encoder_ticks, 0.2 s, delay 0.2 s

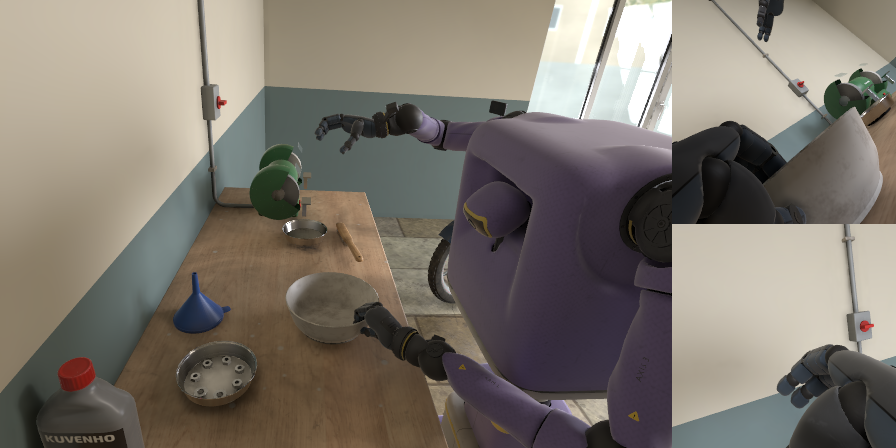R joints 39 73 -27 139 27 -66 117, 480 -300 395, 67 49 -56, 71 -65 28, 65, tips 17 0 106, 26 81 107, 7 81 107. L joints 13 24 -54 100 -43 -6 66, 406 -18 56, 49 -54 -68, -46 51 -73, 3, tips 17 -29 104, 26 -47 106, 7 -47 106. Torso joints 462. Camera 538 696 639, -7 -90 -43, -100 5 6
2493,2881,1742,3634,2351,1292,3379,65,17,0,106,26,81,107,7,81,107,2196,2325,1429,3187,1562,1979,2799,3,17,-29,104,26,-47,106,7,-47,106,462

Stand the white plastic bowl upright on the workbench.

2456,2876,1685,3617,2248,1169,3344,42,17,10,106,26,72,107,7,73,107,2196,2340,1421,3211,1570,1965,2800,21,17,-15,104,26,-63,106,7,-63,106,462
